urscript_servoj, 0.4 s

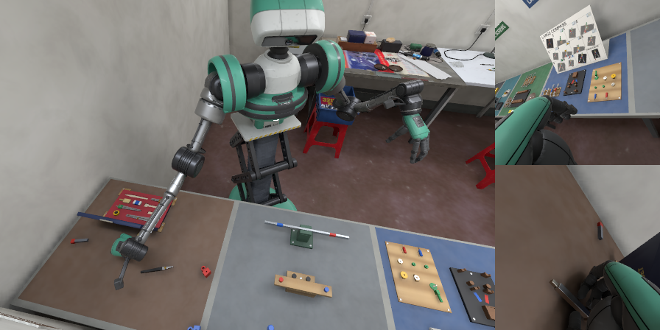R joints 23 34 33 42 -26 -88 77, 244 -694 777, -24 16 -96, -57 -82 1, 9, tips 17 29 106, 18 64 107, 7 43 74, -10 40 66, -22 39 60. L joints 6 38 23 132 45 -102 11, 396 359 1086, 1 0 -100, -100 0 -1, 96, tips 15 12 123, 21 -106 124, 4 -106 125, -13 -107 122, -28 -104 102. Torso joints 343. Base. Camera 711 -427 1659, -61 28 -74, 40 92 2
servoj([0.4045, 0.5876, 0.5792, 0.7325, -0.4548, -1.5278, 1.3505]) # right
rq_move(231) # right
set_thumb([0.017, 0.029, 0.106]) # right
set_index([0.018, 0.064, 0.107]) # right
set_middle([0.007, 0.043, 0.074]) # right
set_ring([-0.010, 0.040, 0.066]) # right
set_little([-0.022, 0.039, 0.060]) # right
servoj([0.1034, 0.6678, 0.4100, 2.2969, 0.7879, -1.7787, 0.1834]) # left
rq_move(0) # left
set_thumb([0.015, 0.012, 0.123]) # left
set_index([0.021, -0.106, 0.124]) # left
set_middle([0.004, -0.106, 0.125]) # left
set_ring([-0.013, -0.107, 0.122]) # left
set_little([-0.028, -0.104, 0.102]) # left
set_torso([0.343])
set_base([0.000, 0.000, 0.0000])

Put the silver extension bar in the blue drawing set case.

servoj([0.3864, 0.5796, 0.5871, 0.7746, -0.4495, -1.5515, 1.3368]) # right
rq_move(239) # right
set_thumb([0.017, 0.033, 0.107]) # right
set_index([0.017, 0.062, 0.109]) # right
set_middle([0.007, 0.043, 0.073]) # right
set_ring([-0.010, 0.041, 0.066]) # right
set_little([-0.021, 0.039, 0.060]) # right
servoj([0.1031, 0.6676, 0.4118, 2.2970, 0.7890, -1.7793, 0.1826]) # left
set_base([0.000, 0.000, 0.0002])
